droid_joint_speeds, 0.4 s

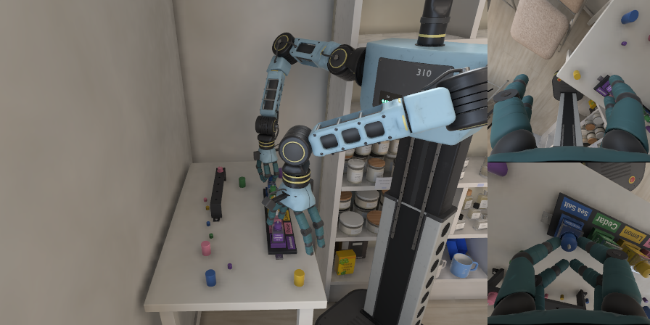R joints 26 100 -79 120 -113 40 135, 244 -431 92, 0 1 -100, 24 97 1, 21, tips 19 -18 131, 19 19 131, -19 9 128, -19 -7 128. L joints 101 3 -120 68 -68 68 -33, 520 0 243, 0 0 -100, 0 -100 0, 112, tips 19 66 131, 19 -66 131, -19 -66 131, -19 66 131. Torso joints 895. Base. Camera 958 430 741, -51 -73 -46, -81 59 -4

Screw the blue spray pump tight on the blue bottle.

[0.00, 0.00, 0.00, 0.00, 0.00, 0.00, 0.00, 0.74, 0.000, -0.005, 0.000, 0.000, 0.004, 0.000, 0.000, 0.024, 0.008, 0.000, -0.031, 0.008, 0.00, 0.00, 0.00, 0.00, 0.00, 0.00, 0.00, 0.00, 0.000, 0.000, 0.000, 0.000, 0.000, 0.000, 0.000, 0.000, 0.000, 0.000, 0.000, 0.000, 0.000, 0.000, 0.000, 0.000]
